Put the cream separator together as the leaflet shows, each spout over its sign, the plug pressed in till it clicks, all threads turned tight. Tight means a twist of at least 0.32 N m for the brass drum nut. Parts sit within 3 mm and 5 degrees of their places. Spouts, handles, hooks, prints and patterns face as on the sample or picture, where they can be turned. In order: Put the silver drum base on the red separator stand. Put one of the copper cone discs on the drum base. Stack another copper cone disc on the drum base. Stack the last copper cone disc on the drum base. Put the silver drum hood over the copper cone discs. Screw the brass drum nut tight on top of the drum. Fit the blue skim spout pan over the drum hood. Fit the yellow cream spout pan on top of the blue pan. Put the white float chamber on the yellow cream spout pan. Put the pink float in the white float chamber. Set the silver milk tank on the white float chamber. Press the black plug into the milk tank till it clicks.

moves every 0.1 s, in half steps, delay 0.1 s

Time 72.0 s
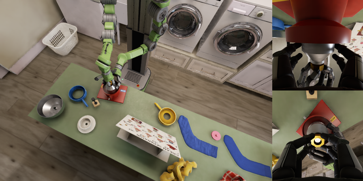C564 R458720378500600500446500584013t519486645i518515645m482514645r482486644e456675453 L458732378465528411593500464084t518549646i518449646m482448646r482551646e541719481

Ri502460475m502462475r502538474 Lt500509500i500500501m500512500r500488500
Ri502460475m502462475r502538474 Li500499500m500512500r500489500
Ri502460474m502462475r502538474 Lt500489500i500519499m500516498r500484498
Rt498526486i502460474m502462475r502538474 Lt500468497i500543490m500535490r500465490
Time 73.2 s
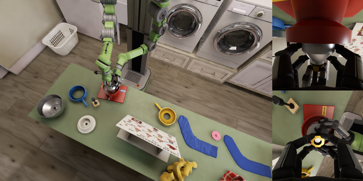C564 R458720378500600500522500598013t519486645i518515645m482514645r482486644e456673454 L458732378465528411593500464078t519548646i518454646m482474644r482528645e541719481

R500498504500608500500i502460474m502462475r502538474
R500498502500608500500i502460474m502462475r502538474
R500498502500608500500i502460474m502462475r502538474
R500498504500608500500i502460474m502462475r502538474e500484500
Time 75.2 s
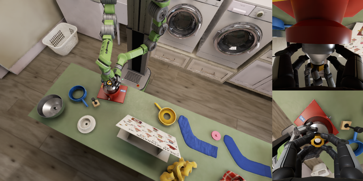C564 R458721378500600500415500447013t519486645i518515645m482514645r482486644e456667455 L458732378465527410593500464078t519548646i518454646m482474644r482528645e541719481

R500500502500610500500i502460474m502462475r502539474e500498500
R500500502500602500500i502460474m502462475r502539474
R500500502500564500500i502460474m502462475r502539474
R500500502500524500500i502460474m502462475r502538474
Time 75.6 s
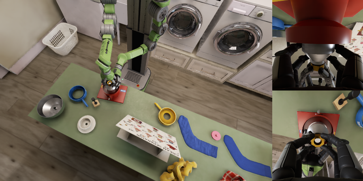C564 R458721378500600500402500518013t519486645i518515645m482514645r482486644e456666455 L458732378465527410593500464078t519548646i518454646m482474644r482528645e541719481

Ri502460474m502462475r502539474
Ri502460474m502462475r502539474
Ri502460474m502462475r502539474 Lm500512496r500484495
Ri502460474m502462475r502539474 Lm500482502r500518501
Ri502460474m502462475r502539474 Lm500482502
Ri502460474m502462475r502539474 Lm500481501r500519501
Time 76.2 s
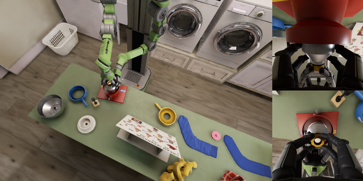C564 R458721378500600500402500522013t519486645i518515645m482514645r482486644e456665455 L458733378465527410593500464078t519548646i518454646m482468646r482534646e541719481

Ri502460474m502462475r502539474 Lm500481499r500519499
Ri502460474m502462475r502539474 Lm500483498r500516498
Ri502460474m502462475r502539474 Lm500489499r500510499
Ri502460474m502462475r502539474 Lm500496499r500503499
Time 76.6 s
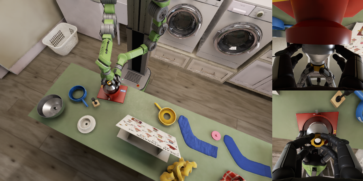C564 R458721378500600500402500522013t519486645i518515645m482514645r482486644e456665455 L458733378465527410593500464078t518548646i518454646m482445645r482556645e541719481

Ri502460474m502462475r502539474
Ri502460474m502462475r502539474
Ri502460474m502462475r502539474
Ri502460474m502462475r502539473
Ri502460474m502462475r502539473
R500502502500502500500t499520490i502468482m502470483r502531482
R500502502500508500500t500507498i501488496m501489496r501512496e500508498 Le498498498
R500502502500512500500t500499500i500500501m500501500r500500501e500510498
R500502502500512500500t500499500i500501500m500501500r500499500
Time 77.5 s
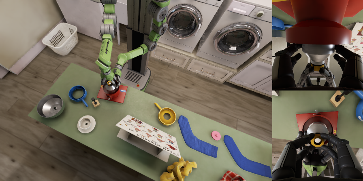C564 R458720378500600500403500525015t519485645i518516645m482515645r482486645e456665455 L458733378465527410593500464078t518548646i518454646m482443645r482557645e541719481

R500502502500508500500t500499500i500501500m500501500r500498500
Rt500498499i500502499m500501499r500498499
R500502502500502500500t500494500i500506500m500506500r500494500
Rt499491501i500509501m500509501r500491501
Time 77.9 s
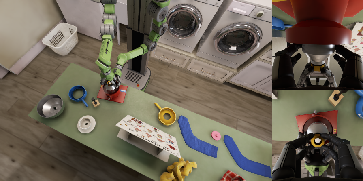C564 R458721378500600500405500530020t519483645i518518645m482517645r482483645e456666455 L458733378465527410593500464078t518548646i518454646m482443645r482557645e541719481

R500500502500490500500t499492501i500509501m500510501r500491501
R500498502500450500500i500504501m500505501r500495501
R500496502500410500500t500499501r500498501
R500498504500390500500e500524496 Le498498500
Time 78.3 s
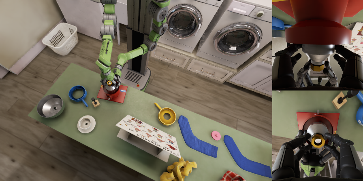C564 R458721378500600500400500507037t518474646i518527646m482526646r482475646e456666455 L458733378465527410593500464078t518548646i518454646m482443645r482557645e541719481

R500498502498386500500
R500500502498386500500
R498498502500386502500
R500498504500384502500
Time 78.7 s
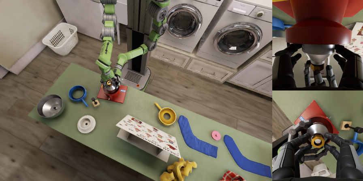C564 R458721378500600499427500431036t518474647i518526646m482526646r482474646e456671455 L458733378465527410593500464078t518548646i518454646m482443645r482557645e541719481

R500496502500384500500
R500498502500386500500
R498500502500386500500
R500500504500384500500
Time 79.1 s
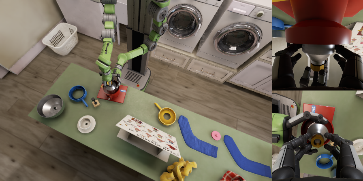C564 R458721378500600499502499400036t518475647i518526646m482526646r482474646e456674454 L458733378465527410593500464078t518548646i518454646m482443645r482557645e541719481

R500498504500386502500
R500498502500386502500
R500498502500386500500
R500498502500384500500
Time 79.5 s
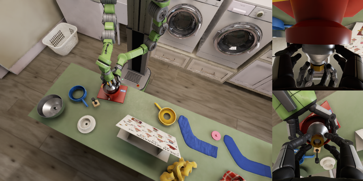C564 R458721378500600499576500435036t518475647i518526646m482526646r482474646e456677453 L458733378465527410593500464078t518548646i518454646m482443645r482557645e541719481

R500500502500384502500
R500498504500386502500
R500498504500386500500
R500498502500384500500
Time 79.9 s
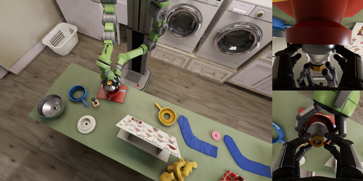C564 R458721378500600499599500513036t518475647i518526646m482526646r482474646e456679453 L458733378465527410593500464078t518548646i518454646m482443645r482557645e541719481

R500498502500384502500
R500498502500386502500
R500498502500386500500
R500498504500386500500e498500496 Le498510498
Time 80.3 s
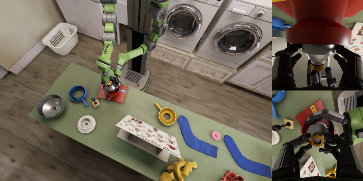C564 R458720378500600500557500582036t518475647i518526646m482526646r482474646e457681452 L458733378465527410593500464078t518548646i518454646m482443645r482557645e541719481

R498498504500384500500
R498498504500384502500
R500498502500392502500
R502498502500432500500
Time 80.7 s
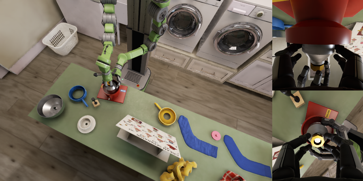C564 R458720378500600500477500597036t518475647i518526646m482526646r482474646e456682452 L458733378465527410593500464078t518548646i518454646m482443645r482557645e541720481

R500498502500474500500
hold
hold
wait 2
R500500504
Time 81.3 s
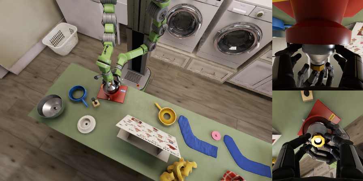C564 R458720378500600500458500591036t518475647i518526646m482526646r482474646e457682451 L458733378465527410593500464078t518548646i518454646m482443645r482557645e541720481

hold
R500498504
hold
hold
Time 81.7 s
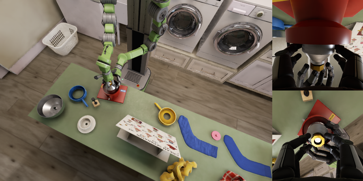C564 R458720378500600500458500591036t518475647i518526646m482526646r482474646e457682451 L458733378465527410593500464078t518548646i518454646m482443645r482557645e541720481

hold
R500498504500494500500t500506499i500495500m500495500r500505500
R500498504500488500500t500512499i500489500m500490500r500511500
R500498504500488500500t500511500i500488500m500489500r500512500
R498500502500492500500t500504500i500495500m500491500r500505500
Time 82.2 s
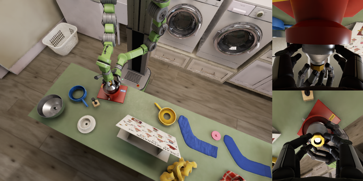C564 R458720378500600500454500589026t518480646i518522647m482522646r482478647e457682451 L458733378465527410593500464078t518548646i518454646m482443645r482557645e541720481

Rt500497500i500501500m500496500r500504500
R500500504500508500500t500504498i500495498m500497499r500504498
R500500504500548500500t500509497i500490496m500494497r500509496
R500498502500590500500i500489497m500493497r500509497
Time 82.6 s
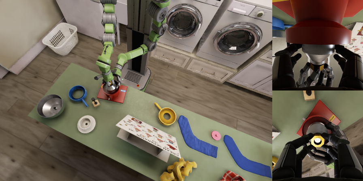C564 R458720378500600500453500588021t518482647i518519647m482517647r482484647e456682451 L458733378465527410593500464078t518548646i518454646m482443645r482557645e541720481

R500498502498612498500i500489497m500491497r500509497
R500498504498614500500t500508497i500488496m500490496r500510496
R500498504500614500500t500509497i500487495m500489496r500511496
R500498502500614500500i500487495m500489496
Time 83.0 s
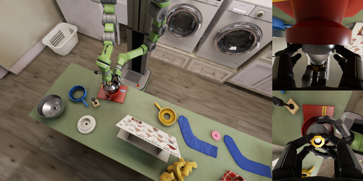C564 R458721378500600500523500597017t519484646i518517646m482516646r482485646e456680452 L458733378465527410593500464078t518548646i518454646m482443645r482557645e541720481

R500498502500616498500
R500498502500616498500e498488502
R500498504500616500500
R500498504500614500500
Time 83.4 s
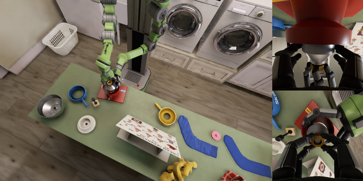C564 R458721378500600500588500548016t519484646i518517646m482516646r482485646e456677453 L458733378465527410593500464078t518548646i518454646m482443645r482557645e541720481

R502498502500614500500
R502498502500614500500
R500498502500616500500e500486502
R500498502500616500500
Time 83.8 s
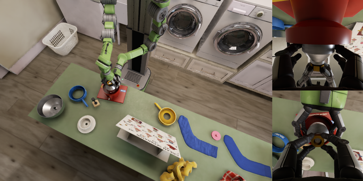C564 R458721378500600500594500467016t519484646i518517646m482515646r482485646e456673454 L458733378465527410593500464078t518548646i518454646m482443645r482557645e541720481

R500498502500616500500
R502498504498614500500
R500498504498614500500
R500498502500614500500e500482500
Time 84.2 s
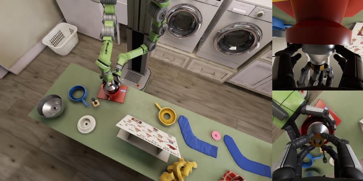C564 R458721378500600500538500408016t519484646i518516646m482516646r482485646e456670455 L458733378465527410593500464078t518548646i518454646m482443645r482557645e541720481

R500498502500616500500e500492496
R500498502500616500500
R500498502500614500500e500498502
R500498502500614500500e500500500
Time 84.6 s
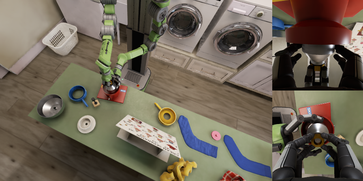C564 R458721378500600500457500410016t519485646i518516646m482516646r482485646e456667455 L458733378465527410593500464078t518548646i518454646m482443645r482557645e541720481

R500498502500616500500e500502500
R500498502500616500500e500500500
R500498504500616500500e500498500
R500498504500608500500
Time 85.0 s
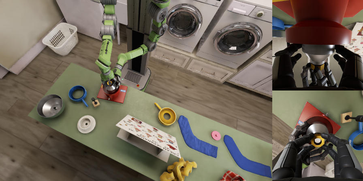C564 R458721378500600500404500471016t519485646i518517646m482516646r482485646e456667455 L458733378465527410593500464078t518548646i518454646m482443645r482557645e541720481

R500498502500568500500
R500498502500526500500t499510496r501512495
Rt499508497i501490497m501491497r501510496
Rt499507498i501492498m501493498r501508497
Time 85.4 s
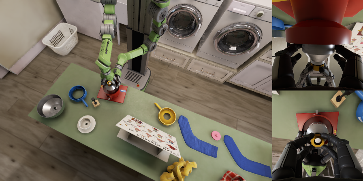C564 R458721378501600500403501522016t519485646i518517646m482516646r482485646e456665455 L458733378465527410593500464078t518548646i518454646m482443645r482557645e541720481

Rt500505498i500494498m500495498r500506498
R500498504500506500500t500502499i500497499m500498499r500502499e500508496 Le498498498
R500498504500512500500t500499500i500500499m500500499r500499500e500508498
R500498504500512500500t500499500i500501500m500501500r500499500
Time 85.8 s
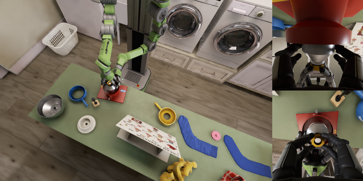C564 R458721378500600500403500525018t519484646i518518647m482517646r482485646e456666455 L458733378465527410593500464078t518548646i518454646m482443645r482557645e541720481

R500498502500508500500t500498500i500501500m500501500r500498500
Rt500498500i500502500m500502500r500498500
R500500502500502500500t500494500i500506500m500506500r500493500
R500500504500500500500t500492500i500510500m500509500r500490500
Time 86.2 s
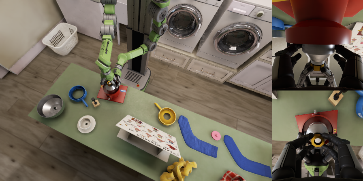C564 R458721378500600500405500530022t519481647i518520646m482519646r482483646e456666455 L458733378465527410593500464078t518548646i518454646m482443645r482557645e541720481

R500498504500490500500i500508500m500507500r500492500
R500498502500450500500i500503500m500503500
R500498502500410500500e500520494 Le498498498
R500498502500390500500
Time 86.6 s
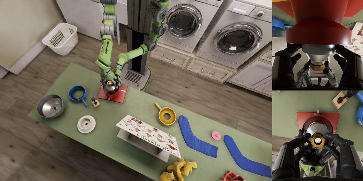C564 R458721378500600500400500507037t519474647i518527647m482526646r482474646e456667455 L458733378465527410593500464078t518548646i518454646m482443645r482557645e541720481

R500500502500386500500i500499500
R500498502500386500500
R500498504500384500500
R500498502500384500500e500524494 Le498498498
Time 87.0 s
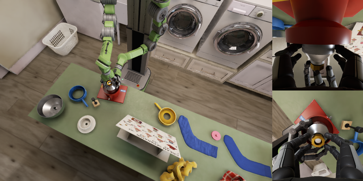C564 R458721378500600500427500431036t519474647i518526647m482526646r482474646e456671454 L458733378465527410593500464078t518548646i518454646m482443645r482557645e541719481

R498500502500386500500
R498500502500386500500
R500498502500386500500
R500498502500386500500
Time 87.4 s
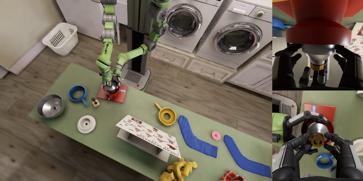C564 R458721378500600500503500400036t519474647i518526647m482526646r482474646e456675453 L458733378465527410593500464078t518548646i518454646m482443645r482557645e541719481

R500498502500384500500
R500498504500384500500
R500498504500386500500e500520494 Le498498498
R500498502500386500500
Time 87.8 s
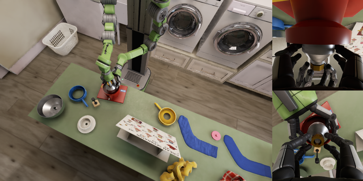C564 R458720378500600500576500435036t519474647i518526647m482526646r482474646e456678453 L458733378465527410593500464078t518548646i518454646m482443645r482557645e541719481

R500498502500386500500
R500498502500384500500
R500500502500386500500
R500500504500386500500
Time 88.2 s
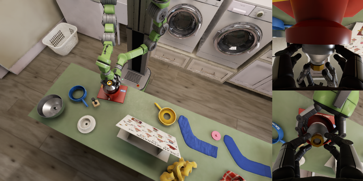C564 R458720378500600500599500513036t519474647i518526647m482526646r482474646e456681452 L458733378465527410593500464078t518548646i518454646m482443645r482557645e541719481

R500498504500386500500
R500498502500384500500
R500498502500384500500
R500498504500386500500
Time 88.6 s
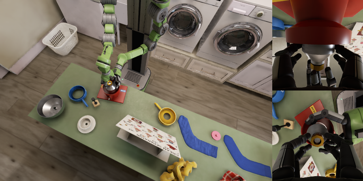C564 R458721378500600501557499582036t519474647i518526647m482526646r482474646e456683451 L458733378465527410593500464078t518548646i518454646m482443645r482557645e541719481

R500498504500386500500
R500498504500386500500
R500498502498392500500
R500498502498432500500
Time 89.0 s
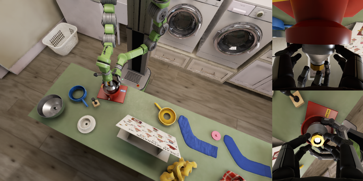C564 R458720378500600500478500597036t519474647i518526647m482526646r482474646e456684450 L458733378465527410593500464078t518548646i518454646m482443645r482557645e541719481

R500498504500474500500
hold
Re500496500 Le498510498
hold
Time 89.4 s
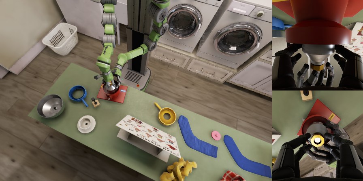C564 R458720378500600500458500591036t519474647i518526647m482526646r482474646e457684451 L458733378465527410593500464078t518548646i518454646m482443645r482557645e541719481

R498498502
hold
hold
R500498504500494500500t500503500i500497500m500498500r500503500
